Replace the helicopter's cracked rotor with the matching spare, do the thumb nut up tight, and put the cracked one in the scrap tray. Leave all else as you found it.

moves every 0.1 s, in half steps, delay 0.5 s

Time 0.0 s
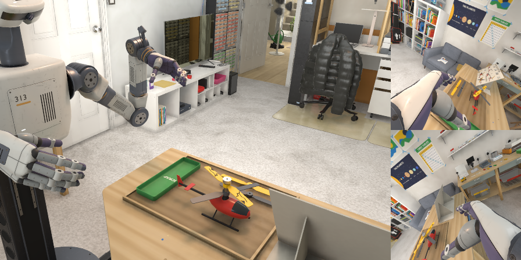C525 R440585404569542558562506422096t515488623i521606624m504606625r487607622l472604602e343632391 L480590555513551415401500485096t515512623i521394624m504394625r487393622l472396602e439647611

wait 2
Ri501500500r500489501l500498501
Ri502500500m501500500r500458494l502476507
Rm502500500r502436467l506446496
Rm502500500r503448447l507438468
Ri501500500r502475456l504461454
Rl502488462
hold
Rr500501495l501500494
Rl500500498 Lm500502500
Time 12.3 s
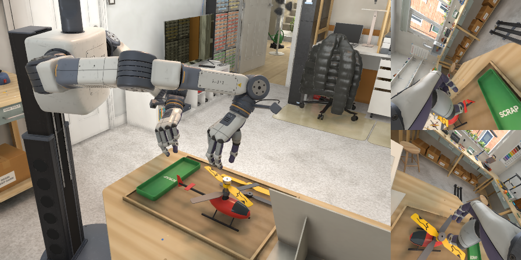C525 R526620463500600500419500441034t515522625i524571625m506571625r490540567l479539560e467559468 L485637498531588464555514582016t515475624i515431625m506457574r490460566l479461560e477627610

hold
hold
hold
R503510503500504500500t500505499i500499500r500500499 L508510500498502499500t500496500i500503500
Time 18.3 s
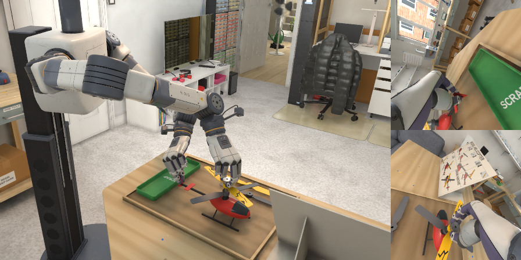C525 R529637466499600500573501432016t512530624i524560626m506561626r490543556l478542551e445559442 L494655492533587462561511579000t515458625i516446626m506455563r490458556l478458551e475629604

R501500498502436501500
R501500498502440499500t503520493
R500500500501438498500e492552490
R500498500500434500500e502574494
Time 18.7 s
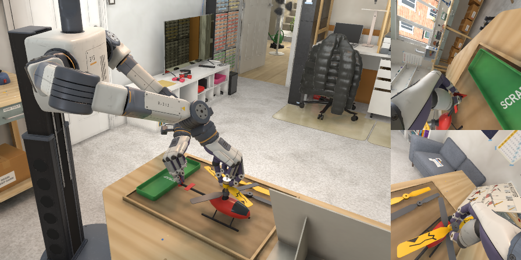C525 R529637466499600499600501492016t513530624i524560625m506561626r490543556l478542551e434561434 L494655492533587462561511579000t515458625i516446626m506455563r490458556l478458551e475629604

R501500498500428500500e511574507
R502498501500424500500e530570518
R502498499500410500500e550566538
R500500500500396500500
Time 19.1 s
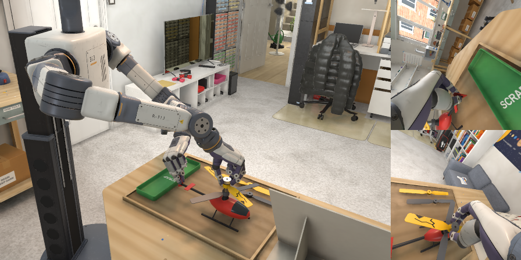C525 R529637466500600500594500533016t513530624i524560625m506561625r490543556l478542551e432567432 L494655492533587462561511579000t515458625i516446626m506455563r490458556l478458551e475629604

R500500500500390500500
R501500502500394500500
R501498502500426500500t503521493m500490496
hold
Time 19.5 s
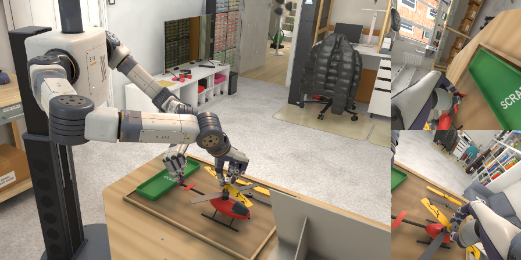C525 R529637466500600499564501577016t514530624i524560625m506561625r490543556l478542551e438583436 L494655492533587462561511579000t515458625i516446626m506455563r490458556l478458551e475629604

R501498498496494501500
hold
hold
hold
